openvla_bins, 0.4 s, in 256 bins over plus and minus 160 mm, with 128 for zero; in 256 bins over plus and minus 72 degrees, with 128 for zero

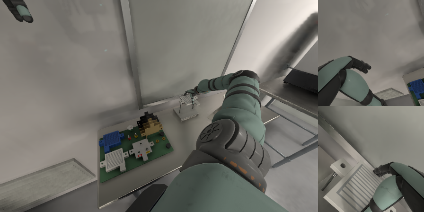R 239 -55 862, -6 74 67, -39 -63 67, 81, tips 13 -19 99, 17 94 102, 4 93 104. L -258 -174 203, 0 75 66, 72 46 -52, 81, tips 13 10 103, 18 -89 104, 3 -90 105. Base. Head -46 41. Camera 692, 0 -75 -66

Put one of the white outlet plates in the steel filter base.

128 133 132 129 129 127 255 128 128 128 128 128 128 128 128 128 128 128 128 128 128 128 255 128 128 128 128 128 128 128 128 128 128 128 128 128 128
